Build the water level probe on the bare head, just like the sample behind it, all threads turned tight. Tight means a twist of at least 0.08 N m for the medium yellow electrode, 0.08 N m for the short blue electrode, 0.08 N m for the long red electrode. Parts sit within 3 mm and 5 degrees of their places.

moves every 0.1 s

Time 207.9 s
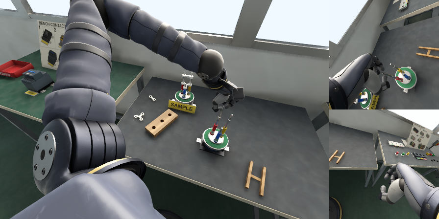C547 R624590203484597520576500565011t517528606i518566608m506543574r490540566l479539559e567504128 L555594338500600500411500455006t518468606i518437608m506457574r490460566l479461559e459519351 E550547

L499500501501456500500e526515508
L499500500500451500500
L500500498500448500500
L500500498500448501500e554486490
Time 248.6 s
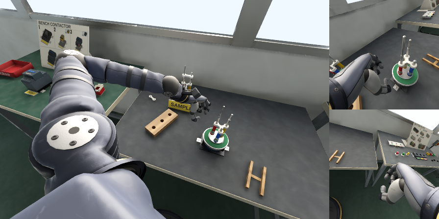C547 R624590203483597520576500565011t517528606i518566608m506543574r490540566l479539559e567503128 L541618349530590467423502436019t517477607i517429608m506456574r490460566l478461560e431556349 E550547

L463510522502502503500
L462510522502502503500
L462510522503503502500
L462510523503503502500
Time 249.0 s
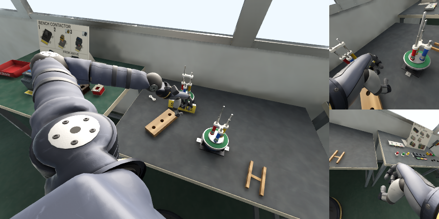C547 R624590203483597520576500565011t517528606i518566608m506543574r490540566l479539559e567504128 L526621358526591469422502438019t517477607i517429608m506456574r490460566l478461560e419554342 E550547

L462510523502503502500
L462511523502502502500
L464511524503502503500
L467510526503503503500
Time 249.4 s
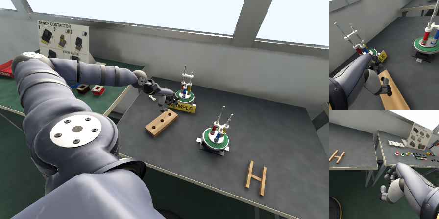C547 R624590203483597520576500565011t517528606i518566608m506543574r490540566l479539559e567503128 L507627370521594472419501441019t517477607i517429608m506456574r490460566l478461560e412552336 E550547

L471510530503503502500
L475510535503503502500
L478510537502503502500
L479510538502502502500
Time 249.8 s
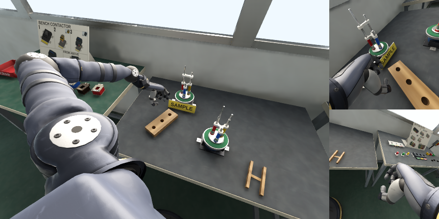C547 R624590203483597520576500565011t517528606i518566608m506543574r490540566l479539559e567503128 L496631386518595474417501444019t517477607i517429608m506456574r490460566l478461560e413552337 E550547

L480510539503502503500
L480511539504503503500
L480511539503503502500
L480510539503502502500
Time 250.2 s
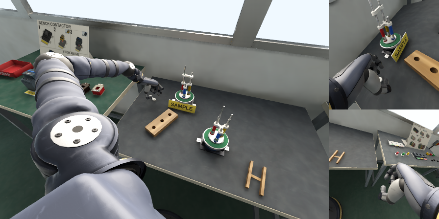C547 R624590203483597520576500565011t517528606i518566608m506543574r490540566l479539559e567503128 L487636403514597478415500448019t517477607i517429608m506456574r490460566l478461560e420555343 E550547

L481510538503502502500e524505517
L481510536503502502500
L484506531503502502500
L488506521502501502500
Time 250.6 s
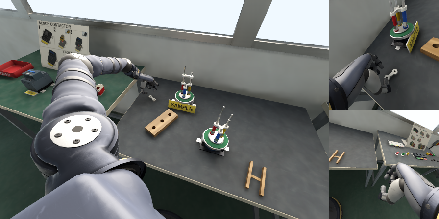C547 R624590203483597520576500565011t517528606i518566608m506543574r490540566l479539559e567503128 L479640418511598481413500451019t517477607i517429608m506456574r490460566l478461560e431559349 E550547

L494503512
L497501505
L499500501
hold
hold
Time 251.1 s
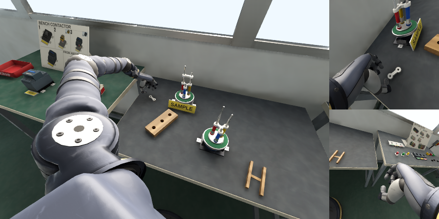C547 R624590203483597520576500565011t517528606i518566608m506543574r490540566l479539559e567503128 L478641420510598482413500451019t517477607i517429608m506456574r490460566l478461560e435560351 E550547

L500506499e499507499
L501513498e501511499
L501519497e504512500
L502520497e505512500
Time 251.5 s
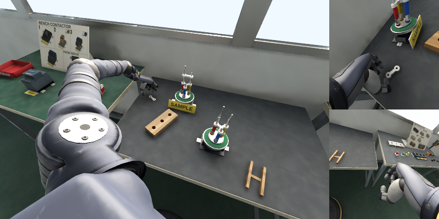C547 R624590203484597520576500565011t517528606i518566608m506543574r490540566l479539559e567504128 L479646419510598482413500450019t517477607i517429608m506456574r490460566l478461560e435564350 E550547

L502517497e504511500
L501512498e503508500
L501508498e502506500
L501504499e500504499
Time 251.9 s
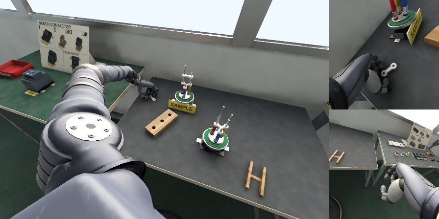C547 R624590203483597520576500565011t517528606i518566608m506543574r490540566l479539559e567504128 L479652418510598482413500451019t517477607i517429608m506456574r490460566l478461560e437568350 E550547

L500502500
hold
hold
Lt500495500i500505500
hold
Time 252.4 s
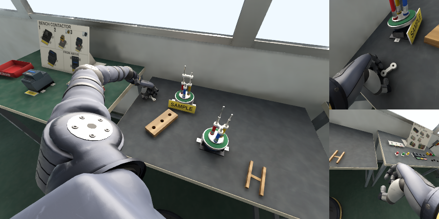C547 R624590203483597520576500565011t517528606i518566608m506543574r490540566l479539559e567504128 L479652418510598482413500450019t517477606i517430608m506456574r490460566l478461560e437569350 E550547

hold
Li501505500
Li501505500
Lt500497500i501505500
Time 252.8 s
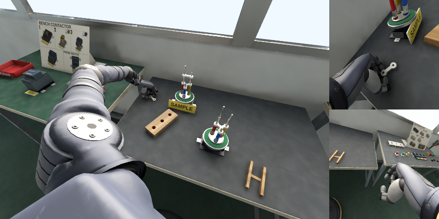C547 R624590203483597520576500565011t517528606i518566608m506543574r490540566l479539559e567504128 L479652418510598482413500450012t517474606i518436608m506456574r490460566l478461560e437568350 E550547

Lt500496500i500505500
Lt500496500i500505500
Lt500495500i500505500
Lt500498499i500502499
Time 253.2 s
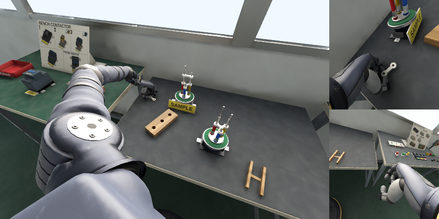C547 R624590203483597520576500565011t517528606i518566608m506543574r490540566l479539559e567504128 L479652418510598482413500450008t517471607i518441608m506456574r490460566l478461560e437568350 E550547

Lt500494497i501505496m500500497r500500498l501500498
Lt501491495i502509494r500500497
Lt501490496i502510494m500500497l501500497
Lt500492496m500500497r500500497l501500497
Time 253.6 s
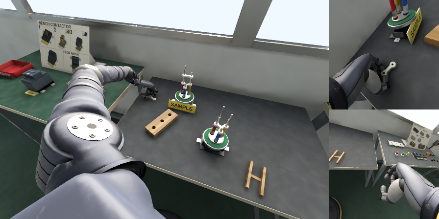C547 R624590203483597520576500565011t517528606i518566608m506543574r490540566l479539559e567503128 L479652418510598482413500450006t518469606i518440608m507456571r490460563l479461557e437569350 E550547

L501500500m500500497r500500497
L500499500m500500497r500500497l500500498
L500495500t499494496i502510495m500500497r500500497l500500498
L500488500t499497498i501507497m500500497l500500498
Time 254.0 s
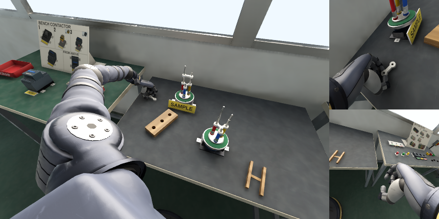C547 R624590203483597519576500565011t517528606i518566608m506543574r490540566l479539559e567503128 L479651418510598482413500450006t518469606i518440608m507456568r490460560l479461554e436568350 E550547

L500481499t499499498i501506497m500500497r500499497l500499498e489494497
L500477499m500500497l500499498
L499478500
L500483501m500499498r499499499l500499499
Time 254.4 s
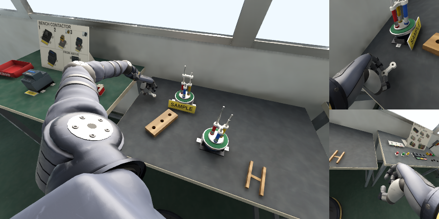C547 R624590203484597520576500565011t517528606i518566608m506543574r490540566l479539559e567504128 L479642418510598482413500450006t518469606i518440608m507456564r490459557l479460552e431564349 E550547

L500491500
L500496500
Lr500498499l500499499
hold
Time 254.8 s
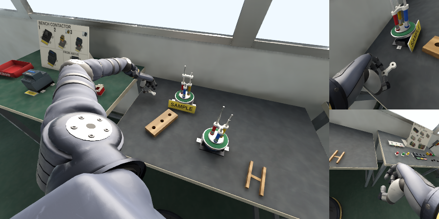C547 R624590203483597520576500565011t517528606i518566608m506543574r490540566l479539559e567504128 L479640418510598482413500450007t518469606i518440608m507455563r490458556l478458551e430563348 E550547

hold
L505497495
L510492489500499500500
L517486481500497500500
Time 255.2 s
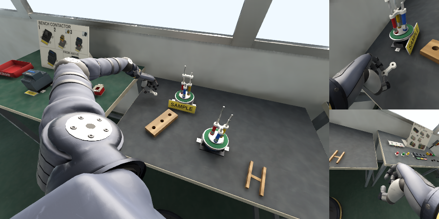C547 R624590203483597519576500565011t517528606i518566608m506543574r490540566l479539559e567503128 L482637415510598482414500449007t518469606i518440608m507455563r490457556l478458551e428561347 E550547

L523481475500496499500
L527478471500496499500t499498499i501506497
L528477469500496500500t499496498i501507496
L529477469500495500500t500495498i502508496
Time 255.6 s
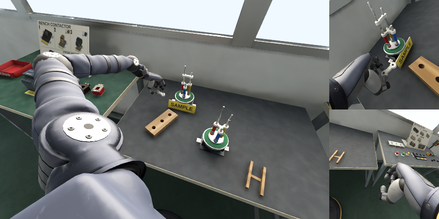C547 R624590203483597520576500565011t517528606i518566608m506543574r490540566l479539559e567503128 L494628402512598483417500444007t518469606i518440608m507455563r490457556l478458551e420554342 E550547

L529477469500495499500t500494497i502510495
L529477469500496499500t500493496i502511494
L529477469500496499500t500492496i502512493
L529477469499495499500
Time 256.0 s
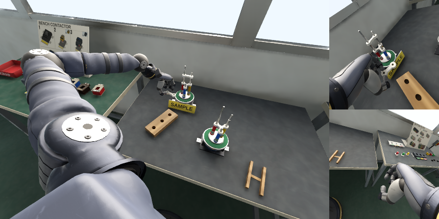C547 R624590203483597520576500565011t517528606i518566608m506543574r490540566l479539559e567503128 L507618388514598485421502438006t518469607i518440608m507455563r490457556l478458551e416551340 E550547

L529478469499495500500
L529478469500495500500
L529477469500495500500
L529477469499496499500
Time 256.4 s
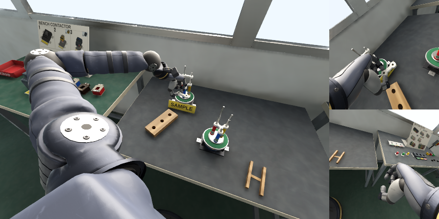C547 R624590203483597520576500565011t517528606i518566608m506543574r490540566l479539559e567503128 L520607374515598486426502433006t518469607i518440608m507455563r490457556l478458551e417552341 E550547

L529478469499496499500
L528478469500495500500
L529477469500495500500
L529477469500496500500
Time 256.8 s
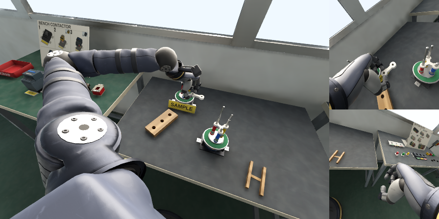C547 R624590203484597520576500565011t517528606i518566608m506543574r490540566l479539559e567503128 L533597360517598487431502428006t518469607i518440608m507455563r490457556l478458551e425555346 E550547

L529477469500496500500e532505518
L529478469500495500500e538502518
L529478469500495499500
L528483471500496499500
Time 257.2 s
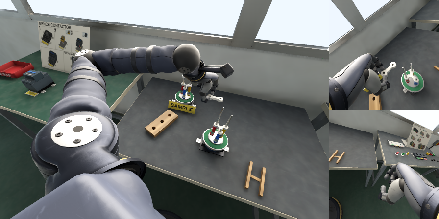C547 R624591203483597519576500565011t517528606i518566608m506543574r490540566l479539559e568504128 L546588346519598489436503423006t518469607i518440608m507455563r490457556l478458551e441558353 E550547

L526489474500497500500
L521497480
L516504486t499496497i502509495
L510508491t499497498i502508496
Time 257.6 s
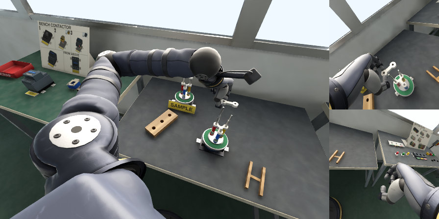C547 R624591203483597520576500565011t517528606i518566608m506543574r490540566l479539559e567504128 L554588338519598489438503422006t518469607i518440608m507455563r490457556l478458551e456560357 E550547

L505509495t498499498i501506496e506500501
L502507499e502499500
L500503500
Lt500498499i501506497
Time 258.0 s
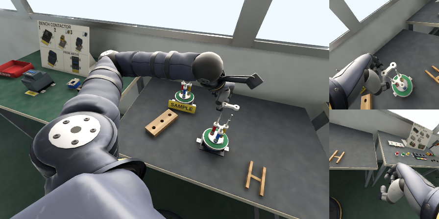C547 R624591203484597520576500565011t517528606i518566608m506543574r490540566l479539559e567504128 L555590338519598489438503422007t517469606i518440608m507455563r490457556l478458551e458560357 E550547

L500501500
hold
hold
L500501500499499501500
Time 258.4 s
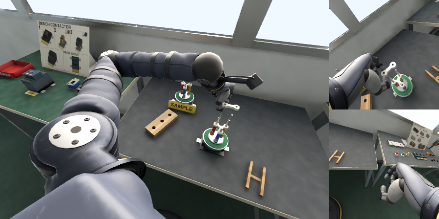C547 R624591203483597520576500565011t517528606i518566608m506543574r490540566l479539559e567504128 L555590338519598489438503422007t518469607i518440608m507455563r490457556l478458551e458560357 E550547

L500502500
L500503500499499501500
L499504500
L499507500
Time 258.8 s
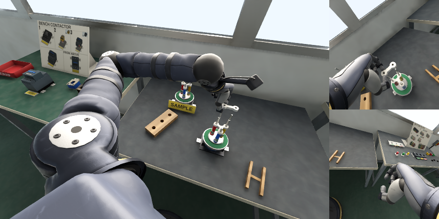C547 R624591203483597520576500565011t517528606i518566608m506543574r490540566l479539559e567504128 L555592338517598488439501421007t518469607i518440608m507455563r490457556l478458551e459560357 E550547

L500510500
L500512500
L500512500
L500509500
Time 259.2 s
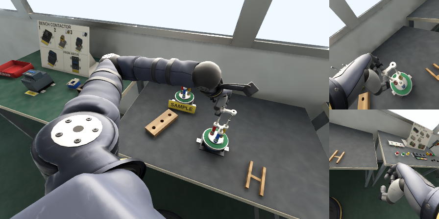C547 R624591203483597520576500565011t517528606i518566608m506543574r490540566l479539559e567504128 L555597338518598488439501421007t518469607i518440608m507455563r490457556l478458551e458563357 E550547

L500505500
L500502500
hold
L500500500
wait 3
L500501500
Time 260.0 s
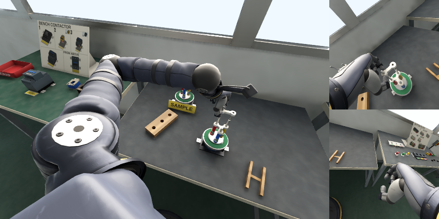C547 R624591203483597520576500565011t517528606i518566608m506543574r490540566l479539559e567504128 L555598338518598488439501421007t518469607i518440608m507455563r490457556l478458551e458563357 E550547

hold
L499501500
L500501500
L500501500
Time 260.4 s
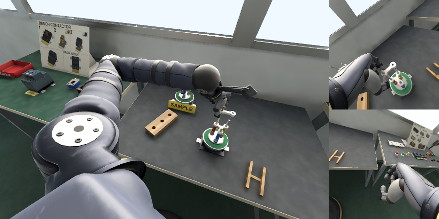C547 R624591203483597520576500565011t517528606i518566608m506543574r490540566l479539559e567504128 L555598338518598488439501421007t518469607i518440608m507455563r490457556l478458551e458563357 E550547

L500501500
L500502500
L500502500
L500502500
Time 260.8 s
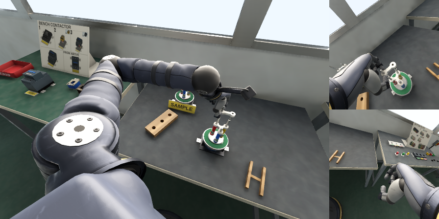C547 R624591203483597520576500565011t517528606i518566608m506543574r490540566l479539559e567504128 L555599338518598488439501421007t518469607i518440608m507455563r490457556l478458551e458564357 E550547

L500503500
L500503500
hold
hold
hold
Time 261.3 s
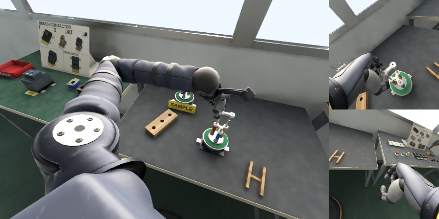C547 R624591203483597520576500565011t517528606i518566608m506543574r490540566l479539559e567504128 L555600338518598488439501421007t518469607i518440608m507455563r490457556l478458551e457564357 E550547

L500502500500500501500
L500505500
L500509500
L500510500501500500500
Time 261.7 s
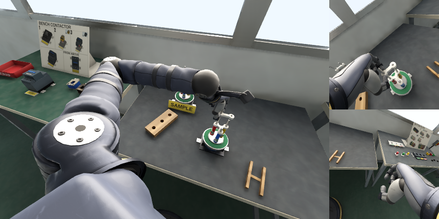C547 R624591203483597520576500565011t517528606i518566608m506543574r490540566l479539559e567504128 L555603338517598488439501421007t518469607i518440608m507455563r490457556l478458551e458565357 E550547

L499509500
L500507500
L500504500
L500502500
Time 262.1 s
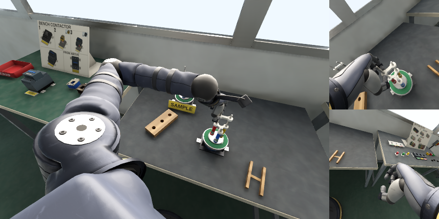C547 R624591203483597520576500565011t517528606i518566608m506543574r490540566l479539559e567504128 L555606338517598489439501421007t518469607i518440608m507455563r490457556l478458551e457566356 E550547

hold
hold
L500500500
hold
Lt500499500i501505498
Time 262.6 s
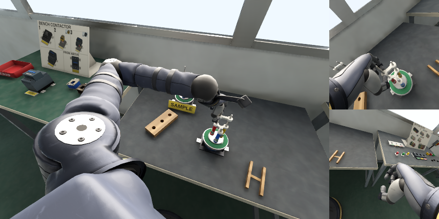C547 R624591203483597520576500565011t517528606i518566608m506543574r490540566l479539559e567504128 L555606338517598489439501421007t518469607i518440608m507455563r490457556l478458551e457566356 E550547

Li500502499
Lt500501500i500499500
Lt500503501i500498500
Lt500504500i500497500
